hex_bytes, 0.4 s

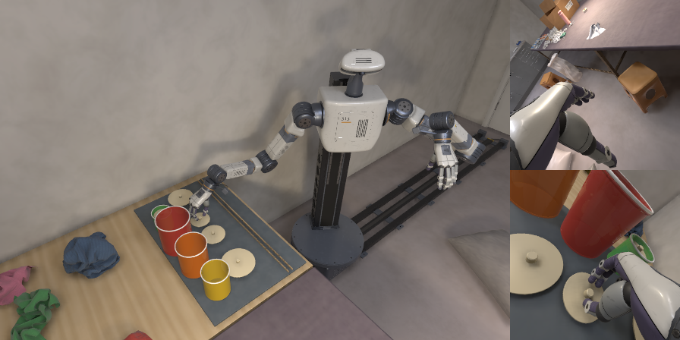R -285 1210 1186, -8 99 -6, -79 -11 -61, 27, tips 15 26 124, 23 68 125, 6 68 125, -10 40 66, -21 39 59. L 698 911 1089, 0 100 0, -4 0 100, 96, tips 15 12 123, 21 -106 124, 4 -106 125, -13 -107 122, -28 -104 102. Base. Camera 1253, -1 62 78, 100 2 0

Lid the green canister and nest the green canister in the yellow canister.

7FC7EE853800800800D127FF8457FD8017C18008007C1800800800800800800800800800800800800800000800800800800800800800800800800800800800800800800800800
